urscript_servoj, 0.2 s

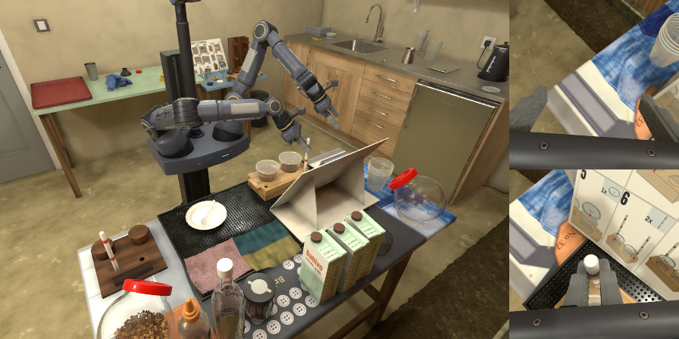R joints -15 68 55 74 91 -50 42, 547 243 171, 48 49 -73, 71 -70 0, 11. L joints 40 7 24 107 110 -37 70, 476 473 206, 47 47 -74, 70 -71 0, 104. Torso joints 459. Base. Camera 1276 -491 782, -68 45 -58, 55 84 0
servoj([-0.2622, 1.1852, 0.9676, 1.2894, 1.5919, -0.8729, 0.7269]) # right
rq_move(230) # right
servoj([0.7001, 0.1236, 0.4254, 1.8717, 1.9184, -0.6479, 1.2234]) # left
rq_move(13) # left
set_torso([0.459])
set_base([0.000, 0.000, 0.0000])

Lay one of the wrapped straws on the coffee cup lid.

servoj([-0.2634, 1.1898, 0.9708, 1.2780, 1.6036, -0.8828, 0.7115]) # right
rq_move(172) # right
